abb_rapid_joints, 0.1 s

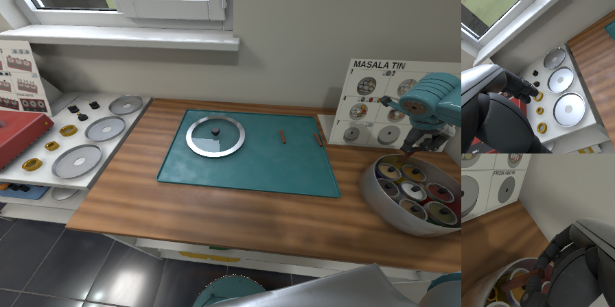R joints 108 87 -106 104 52 -106 109, 370 -609 115, -16 -7 -99, -14 -99 9, 1, tips 18 34 106, 19 56 108, 6 44 64. L joints 35 105 18 112 106 -89 26, 387 416 398, 0 0 -100, -100 0 0, 96, tips 15 12 123, 21 -106 124, 4 -106 125. Torso joints 244. Base. Head -11 50. Camera 169 -15 493, 62 -13 -77, -20 -98 0
T_ROB_R: MoveAbsJ [108.4,87.2,-106.4,103.6,52.4,-105.9,109.3], vmax, fine, tool0;
T_ROB_R: g_MoveTo 1.2;
T_ROB_R: Set_thumb [18.2,34.3,106.1];
T_ROB_R: Set_index [19.0,56.5,108.2];
T_ROB_R: Set_middle [6.1,44.4,64.1];
T_ROB_L: MoveAbsJ [34.6,105.4,18.2,112.2,105.7,-88.6,26.2], vmax, fine, tool0;
T_ROB_L: g_MoveTo 96.0;
T_ROB_L: Set_thumb [15.1,12.0,123.1];
T_ROB_L: Set_index [21.2,-105.6,124.2];
T_ROB_L: Set_middle [4.1,-106.2,125.3];
Set_torso [244.3];
Set_base [0.0,0.0,0.0];
Set_head [-11.4,50.5];

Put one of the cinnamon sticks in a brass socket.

T_ROB_R: MoveAbsJ [105.4,87.4,-107.8,103.7,51.8,-101.8,112.6], vmax, fine, tool0;
T_ROB_R: g_MoveTo 0.5;
T_ROB_R: Set_thumb [17.6,36.6,105.1];
T_ROB_R: Set_index [19.5,53.1,106.6];
T_ROB_R: Set_middle [6.1,44.5,64.1];
Set_base [-0.1,-0.2,0.0];
